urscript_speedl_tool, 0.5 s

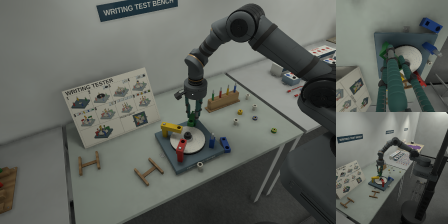R 84 676 723, 0 100 -1, 94 0 -35, 41. Base. Camera 786, -4 66 75, 100 7 0

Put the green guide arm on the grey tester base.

speedl(in_tool([0.000, 0.000, 0.002, 0.00, 0.00, 0.00]), a=5)
rq_move(144)
set_base([0.000, 0.000, 0.000])
